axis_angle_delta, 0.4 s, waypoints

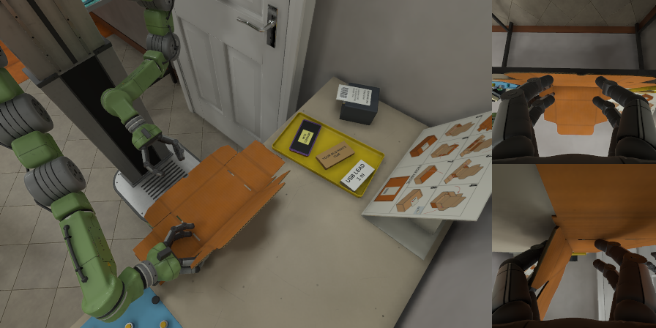R 627 -117 831, 4 85 -53, -100 4 -2, 64, tips 18 -40 147, 18 39 147, -18 40 147, -18 -39 147. L 381 -12 842, 83 -3 -56, 3 100 0, 64, tips 18 40 147, 18 -40 147, -18 -40 147, -18 40 147. Base. Camera 872 -138 1578, -36 34 -87, 74 68 -4

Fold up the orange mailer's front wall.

right position: -0.2 0.0 -0.7; rotation: -0.01 -1.00 -0.02 2.7; gripper: 3.2; thumb: 0.0 1.6 -0.3; index: 0.0 -2.2 -0.5; middle: 0.0 -2.3 -0.4; ring: 0.0 2.3 -0.4
left position: -0.1 -2.8 -3.6; gripper: 6.4; thumb: 0.0 0.0 0.0; index: 0.0 0.0 0.0; middle: 0.0 0.0 0.0; ring: 0.0 0.0 0.0
base: 0.0 0.0 0.0
